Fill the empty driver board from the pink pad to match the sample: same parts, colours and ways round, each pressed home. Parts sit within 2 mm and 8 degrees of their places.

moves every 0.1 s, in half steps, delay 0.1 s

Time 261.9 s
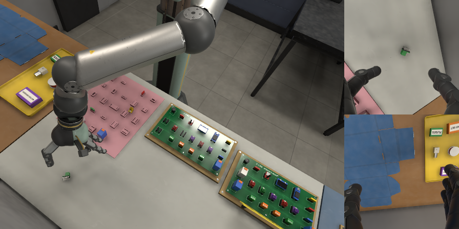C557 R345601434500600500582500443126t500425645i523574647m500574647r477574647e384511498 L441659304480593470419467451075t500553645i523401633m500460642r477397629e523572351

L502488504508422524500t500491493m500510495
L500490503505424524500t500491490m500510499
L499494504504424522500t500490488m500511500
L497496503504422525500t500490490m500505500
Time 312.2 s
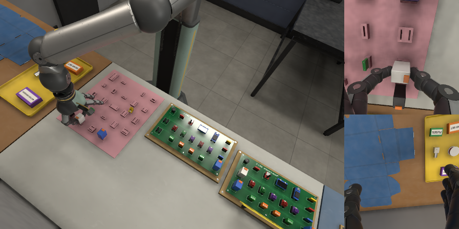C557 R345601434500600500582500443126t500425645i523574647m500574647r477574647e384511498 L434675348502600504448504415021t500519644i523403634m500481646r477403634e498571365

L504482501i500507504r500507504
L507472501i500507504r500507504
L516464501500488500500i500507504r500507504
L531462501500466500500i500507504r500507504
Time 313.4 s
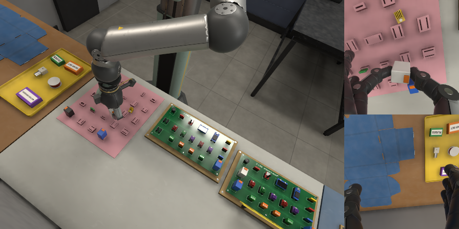C557 R345601434500600500582500443126t500425645i523574647m500574647r477574647e384511498 L469663349495600502568505427021t500519644i523421645m500481646r477422645e538565346

L611498506501396501500e609512499
L608500507501398501500
L605498507503396500500
L601498505503396500500
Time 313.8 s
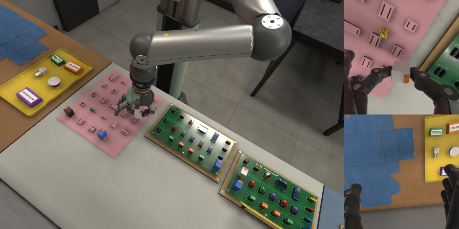C557 R345601434500600500582500443126t500425645i523574647m500574647r477574647e384511498 L493663350494600499600506496021t500519644i523421645m500481646r477422645e564568346

L592500506501398499500
L579500505500398500500e567498521
L563502506501410501500e550496519
L547506505503428500500
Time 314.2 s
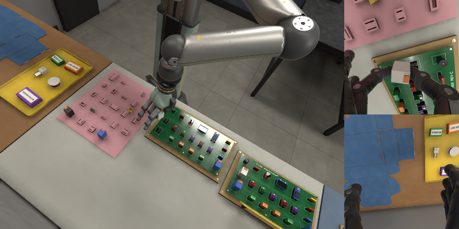C557 R345601434500600500582500443126t500425645i523574647m500574647r477574647e384511498 L510664351495600496580506560021t500519644i523421645m500481646r477422645e583569351

L531510504501452499500
L513512501
L504510501500496500500
hold
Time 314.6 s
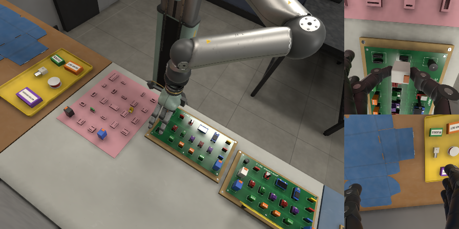C557 R345601434500600500582500443126t500425645i523574647m500574647r477574647e384511497 L517666351497600495553506585021t500519644i523421645m500481646r477422645e588570353

hold
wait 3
L499498501
hold
L499498501
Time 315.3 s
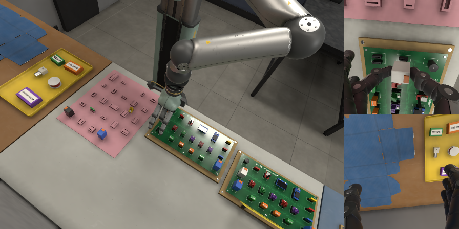C557 R345601434500600500582500443126t500425645i523574647m500574647r477574647e384511497 L517667352497600496553505585021t500519644i523421645m500481646r477422645e588570353

hold
hold
L501500501
L503502503496500502500
L505506507492500503500
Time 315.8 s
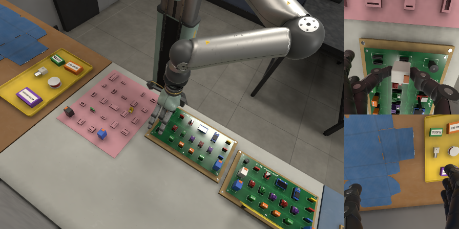C557 R345601434500600500582500443126t500425645i523574647m500574647r477574647e384511497 L517667351497600496553506585021t500519644i523421645m500481646r477422645e588570353

L505508507
L503510503
L501512501
L501510501
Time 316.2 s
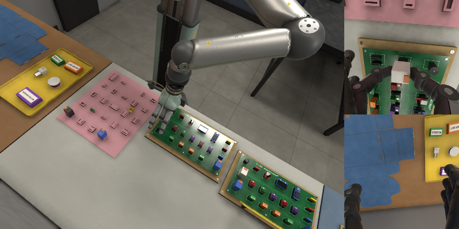C557 R345601434500600500582500443126t500425645i523574647m500574647r477574647e384511497 L517668352495600492552509585021t500519644i523421645m500481646r477422645e589571354

L503512500
L503516500
L503518500
L504520501
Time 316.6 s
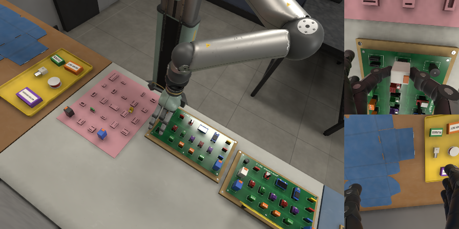C557 R345601434500600500582500443126t500425645i523574647m500574647r477574647e384511497 L517670352495600492553509584020t500519644i523421645m500481646r477422645e589571354

L506522500
L506522500
L501500499500500500500
hold
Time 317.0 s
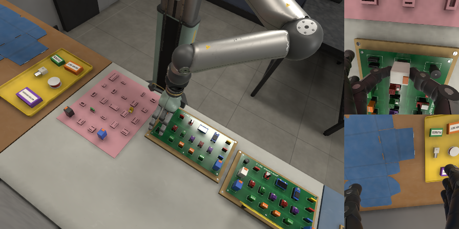C557 R345601434500600500582500443126t500425645i523574647m500574647r477574647e384511497 L518671352495600492553510585020t500518643i523421645m500480645r477422645e589572354

L500502500
hold
hold
hold
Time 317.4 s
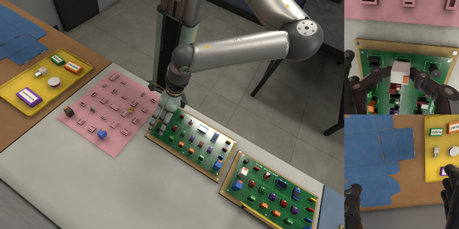C557 R345601434500600500582500443126t500425645i523574647m500574647r477574647e384511497 L518671352495600492553509584020t500519644i523421645m500480646r477422645e589572354

Lt500484494i500501500m500525490
L500504500t500495498m500509497
Lt500501500i500499500m500500501
L501502501i500499500m500499500
L501500501
L500498500t500501500m500500499
L500492500t500504500i500497499m500498500r500497499
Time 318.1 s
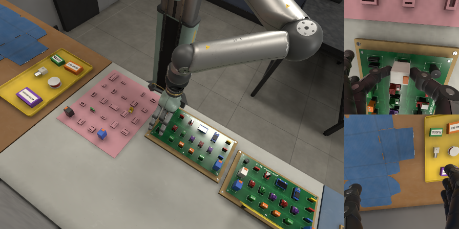C557 R345601434500600500582500443126t500425645i523574647m500574647r477574647e384511497 L518671352495600492553510584024t500520644i523421645m500478646r477422645e589572354

L501484501t500505500m500497500
L501474501i500498499
L500466500i500494496m500499500r500493496
L489456498i500490493m500499500r500487492
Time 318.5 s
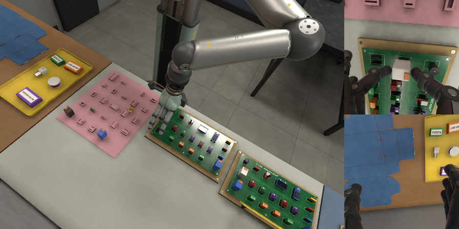C557 R345601434500600500582500443126t500425645i523574647m500574647r477574647e384511497 L517669352495600492553510585030t500524644i523418644m500477646r477420644e590571354

L473452494501504499500t500501501i500487492r500484490e470470483
L444460484501520499500t500501501i500487491r500486491e441466473
L420472475499538499500i500490492r500489493e416460467
L400486470499558499500i500492494e399470468
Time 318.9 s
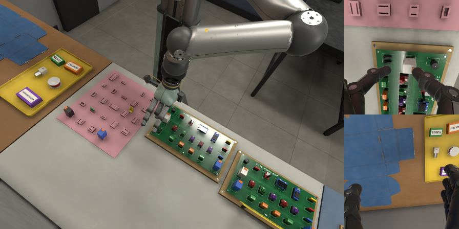C557 R345601434500600500582500443126t500425645i523574647m500574647r477574647e384511497 L511659350495600492558509581033t500526645i523406636m500475646r477405635e584565351

L389492464500574497500r500497497
L385496465500580497500r500499499
L384500467500582500500i500499499r500497497
L392502467500580500500e389490496
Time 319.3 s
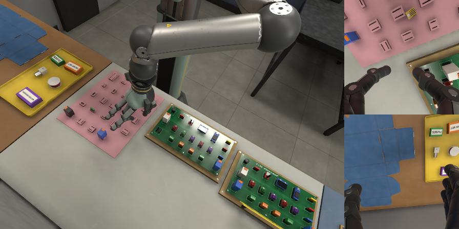C557 R345601434500600500582500443126t500425645i523574647m500574647r477574647e385511497 L487657342494600495591508542034t500527645i523398629m500475646r477401632e561561345

L397504468500582500500
L411512473499580499500
L428524478500578497500
L453528484500566500500
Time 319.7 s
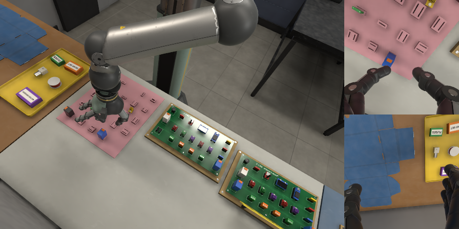C557 R345601434500600500582500443126t500425645i523574647m500574647r477574647e384511498 L465658336494600500598506483034t500527645i523398629m500475646r477400631e538560346

L480532492500548500500
L496528499500526500500
L501518501499510501500
L504508501
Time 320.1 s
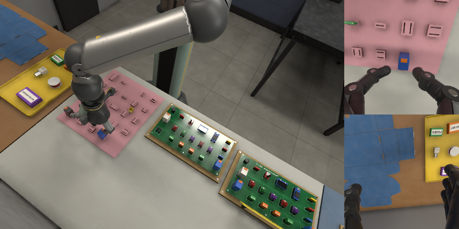C557 R345601434500600500582500443126t500425645i523574647m500574647r477574647e384510498 L457665333495600503585506448034t500527645i523397629m500475646r477400631e527562349

hold
hold
Re504510490 L503514500t500498500m500502500r500498498
L503528497t500495499i500501501m500506499
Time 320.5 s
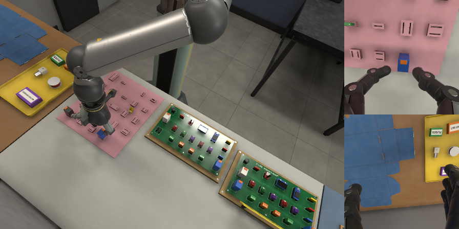C557 R345601434500600500582500443126t500425645i523574647m500574647r477574647e384511498 L457666333495600502585506447034t500527645i523397629m500475646r477400631e527563349

L504532498t500499500i500499500m500500501
L501526499t500498500i500500501m500502500
L504526501t500500501m500499501r500496496
L501518501
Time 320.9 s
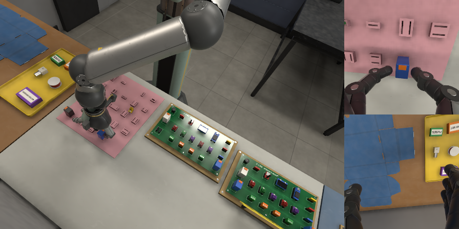C557 R345601434500600500582500443126t500425645i523574647m500574647r477574647e385512498 L457672333495600503585506447029t500524645i523397629m500477646r477400632e526568349

Li500499499
hold
L504498501
hold
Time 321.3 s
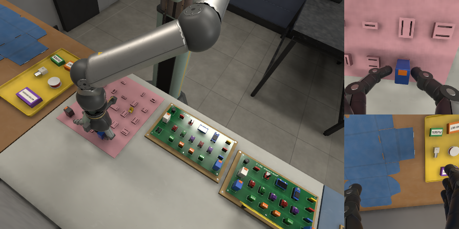C557 R345601434500600500582500443126t500425645i523574647m500574647r477574647e385512498 L457675333495600502585506447029t500524645i523398629m500477647r477400632e525569350

hold
hold
Lt500495500m500504500r500497497
Lt500494500m500505500
Lt500494500m500506500
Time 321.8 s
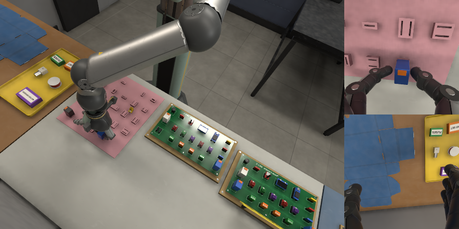C557 R345601434500600500582500443126t500425645i523574647m500574647r477574647e385512498 L457675333495600502585506447026t500522646i523397629m500479647r477400632e525569350

Lt500494500m500506500r500497497
Lt500494500m500506500
Lt500495498m500506498
Lt500487494i500504504m500518492r500499499
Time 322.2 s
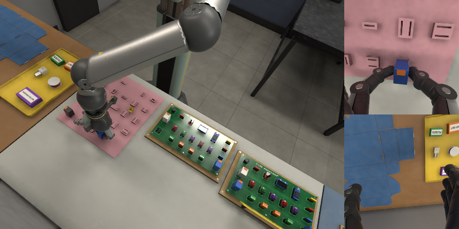C557 R345601434500600500582500443126t500425645i523574647m500574647r477574647e385512498 L457675333495600502585506447018t500518646i523397629m500483648r477401632e526569350

L501500501t500480490i500506505m500529484r500502502
L501496501t500478489m500533482r500505504
L501490501t500478489i500506505r500506504
L504480501i500506505r500506504
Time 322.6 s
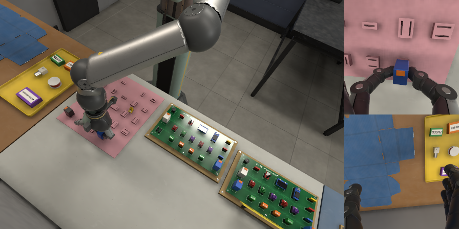C557 R345601434500600500582500443126t500425645i523574647m500574647r477574647e385512498 L457675333495600502585506447015t500516645i523403634m500484646r477405636e525569350

L506470503i500507505r500506504
L517464502t500479490i500507505r500507504
L537464507
L560468509i500505503r500506503
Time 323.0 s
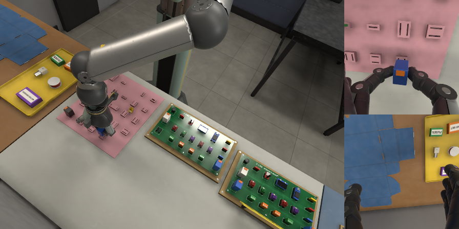C557 R345601434500600500582500443126t500425645i523574647m500574647r477574647e385512498 L460668333495600502585506447014t500516645i523410639m500484646r477413641e528566349

L580474511i500503502r500506503
L595484514e587482488
L608492515i500502501m500533482r500505503
L614498518
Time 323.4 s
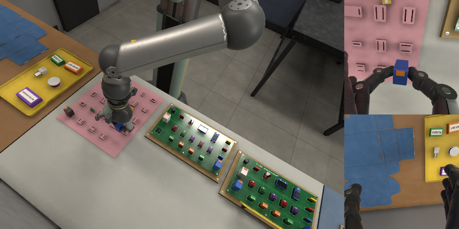C557 R345601434500600500582500443126t500425645i523574647m500574647r477574647e385512498 L477664336494600502585506447014t500516645i523413641m500484646r477419644e545561345

L610498516
L600500515i500502501r500501500
L587500515
L568502511
